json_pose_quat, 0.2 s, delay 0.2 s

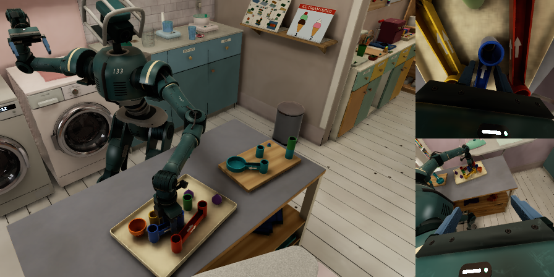R 266 -245 473, 41 73 -55, 89 -46 5, 110. L 519 516 40, 0 0 -100, 47 88 0, 42. Base. Camera 1092 899 889, -76 -32 -57, -39 92 1
{"right": {"position": [0.266, -0.245, 0.473], "rotation": [0.227, -0.747, -0.467, -0.414], "gripper": 0.110}, "left": {"position": [0.519, 0.516, 0.040], "rotation": [0.000, -0.241, -0.971, 0.000], "gripper": 0.042}, "base": [0.000, 0.000, 0.000]}

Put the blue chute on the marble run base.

{"right": {"position": [0.266, -0.246, 0.474]}, "left": {"position": [0.519, 0.516, 0.036], "rotation": [0.001, -0.240, -0.971, 0.000], "gripper": 0.000}}
